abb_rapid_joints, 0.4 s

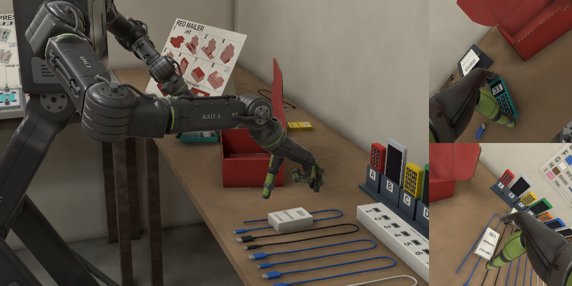R joints 54 60 -64 91 68 -47 9, 543 -316 883, -1 0 -100, 93 36 -1, 96, tips 15 -12 123, 24 106 124, 6 106 125, -10 40 66, -21 39 59. L joints 26 62 -69 134 8 -71 77, 342 210 824, 0 0 -100, -100 0 0, 96, tips 16 14 122, 21 -109 123, 4 -108 125, -13 -108 121, -28 -101 104. Torso joints 458. Base. Camera 356 -1595 1471, 2 94 -35, 100 -2 -1
T_ROB_R: MoveAbsJ [53.5,60.1,-64.5,90.6,67.6,-46.9,8.7], vmax, fine, tool0;
T_ROB_R: g_MoveTo 96.0;
T_ROB_R: Set_thumb [14.6,-12.5,122.8];
T_ROB_R: Set_index [23.6,105.8,124.3];
T_ROB_R: Set_middle [6.2,106.1,125.2];
T_ROB_R: Set_ring [-9.8,40.3,65.9];
T_ROB_R: Set_little [-21.0,39.1,59.3];
T_ROB_L: MoveAbsJ [26.5,62.1,-69.1,133.7,8.4,-71.4,77.5], vmax, fine, tool0;
T_ROB_L: g_MoveTo 96.0;
T_ROB_L: Set_thumb [16.2,14.4,122.1];
T_ROB_L: Set_index [20.8,-108.7,123.1];
T_ROB_L: Set_middle [4.0,-107.9,124.8];
T_ROB_L: Set_ring [-12.5,-107.6,121.3];
T_ROB_L: Set_little [-27.6,-100.7,104.2];
Set_torso [457.9];
Set_base [0.0,0.0,0.0];

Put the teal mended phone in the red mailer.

T_ROB_R: MoveAbsJ [53.6,60.0,-64.5,90.6,67.7,-47.0,8.6], vmax, fine, tool0;
T_ROB_R: Set_thumb [14.7,-12.4,122.4];
T_ROB_R: Set_index [23.5,104.9,124.3];
T_ROB_R: Set_middle [6.1,106.3,125.1];
T_ROB_R: Set_ring [-9.8,40.4,65.4];
T_ROB_R: Set_little [-21.6,38.9,59.3];
T_ROB_L: MoveAbsJ [27.3,61.8,-71.6,131.9,7.0,-69.9,78.8], vmax, fine, tool0;
T_ROB_L: g_MoveTo 95.9;
T_ROB_L: Set_thumb [16.3,15.7,121.6];
T_ROB_L: Set_index [20.9,-110.6,122.1];
T_ROB_L: Set_middle [4.1,-109.7,123.9];
T_ROB_L: Set_ring [-12.4,-109.5,120.3];
T_ROB_L: Set_little [-27.6,-102.2,103.5];
